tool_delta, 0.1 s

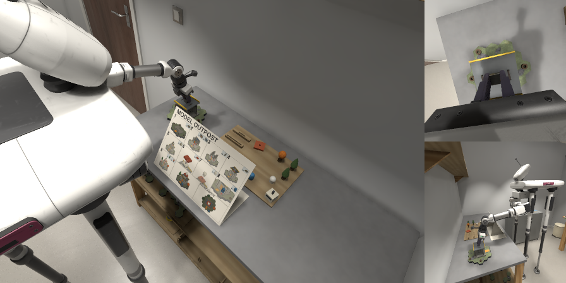R -73 812 1036, 24 94 24, 72 0 -70, 21. Base. Camera 931, 6 74 67, 100 -7 0

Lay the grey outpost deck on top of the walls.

R498500507500500500495 B500500500
